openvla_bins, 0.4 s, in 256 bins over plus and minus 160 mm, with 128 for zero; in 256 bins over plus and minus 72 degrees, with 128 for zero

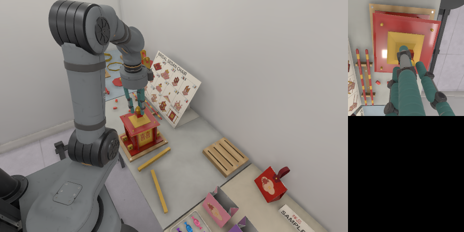R -159 -30 783, -5 72 69, -14 68 -72, 36. Base. Camera 1505, 5 -72 -70

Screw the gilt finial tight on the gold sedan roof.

128 128 128 130 101 102 71 128 128 128
